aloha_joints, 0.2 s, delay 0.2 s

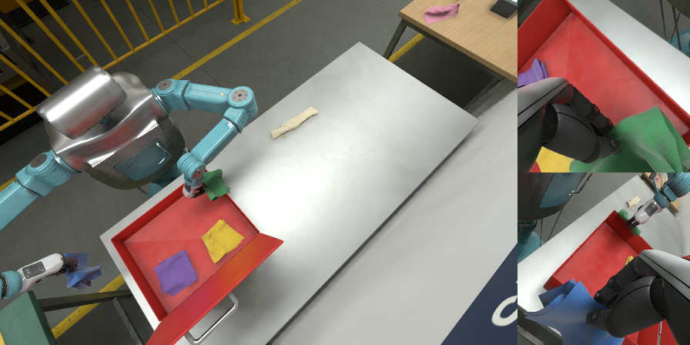R joints 116 76 -77 101 127 -99 -55, 412 -355 250, 0 -11 -99, -1 99 -11, 0, tips 15 36 125, 22 49 125, 7 51 125. L joints 114 38 -95 118 100 -75 -9, 412 121 125, -1 42 -91, -3 91 42, 0, tips 15 -36 125, 21 -50 126, 6 -51 126. Torso joints 209. Base. Camera 824 124 1039, -32 21 -92, 63 77 -4
[1.988, 0.666, -1.662, 2.067, 1.754, -1.311, -0.152, 0.00, 0.015, -0.036, 0.125, 0.021, -0.050, 0.126, 0.006, -0.051, 0.126, 2.024, 1.331, -1.346, 1.764, 2.209, -1.725, -0.969, 0.00, 0.015, 0.036, 0.125, 0.022, 0.049, 0.125, 0.007, 0.051, 0.125, 0.209, 0.000, 0.000, 0.000]

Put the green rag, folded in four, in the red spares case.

[1.967, 0.519, -1.709, 2.007, 1.696, -1.299, -0.067, 0.00, 0.019, -0.070, 0.110, 0.019, -0.030, 0.116, 0.005, -0.041, 0.120, 2.024, 1.332, -1.346, 1.764, 2.210, -1.725, -0.969, 0.00, 0.019, 0.067, 0.111, 0.018, 0.030, 0.115, 0.005, 0.041, 0.120, 0.209, 0.000, 0.000, 0.000]
